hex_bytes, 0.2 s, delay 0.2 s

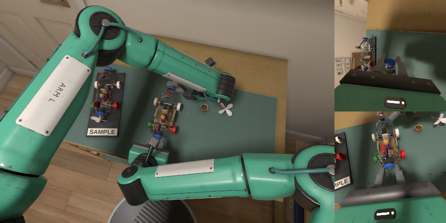R -52 629 148, 17 71 69, 97 0 -25, 27. L 6 631 361, -73 58 36, 57 81 -15, 29. Base. Camera 700, -2 93 38, 100 3 0

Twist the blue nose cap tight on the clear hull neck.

800800800800800800FE27FD7F07FA502817769C98800800800
